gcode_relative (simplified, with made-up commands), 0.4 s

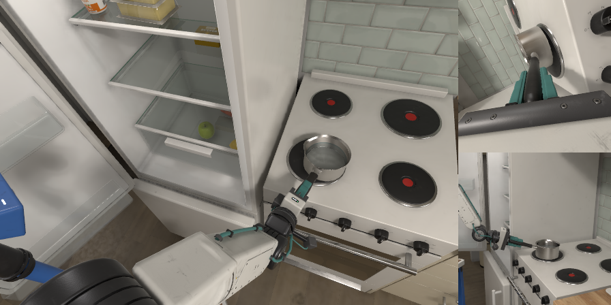R 731 246 93, 81 50 -31, -32 -6 -95, 21. Camera 474 -24 783, 14 57 -81, 91 -39 -12

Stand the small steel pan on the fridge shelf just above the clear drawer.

G91 G1 X-0.1 Y-0.2 Z17.3 A-2.1 B-1.5 C0.4 S11.3
